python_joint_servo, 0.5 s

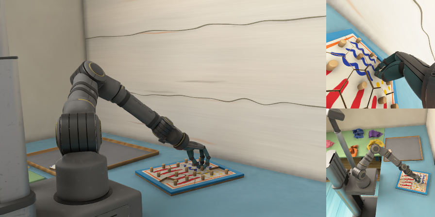R joints -56 58 -50 103 -17 1 74, 587 62 794, 19 -11 -97, 91 -36 22, 0, tips 14 36 103, 18 47 106, 0 50 105. Torso joints 500. Base. Camera -425 -822 1228, 68 72 -16, 72 -69 -3
arm.servo_j([-0.986, 1.011, -0.880, 1.795, -0.298, 0.013, 1.289])
arm.gripper.move(0.000)
arm.move_thumb(0.014, 0.036, 0.103)
arm.move_index(0.018, 0.047, 0.106)
arm.move_middle(0.000, 0.050, 0.105)
torso.move(0.500)
base.move(0.000, 0.000, 0.000)

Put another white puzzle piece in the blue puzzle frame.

arm.servo_j([-0.987, 1.027, -0.881, 1.795, -0.291, 0.004, 1.294])
arm.move_thumb(0.012, 0.041, 0.101)
arm.move_index(0.018, 0.046, 0.105)
arm.move_middle(0.002, 0.043, 0.102)
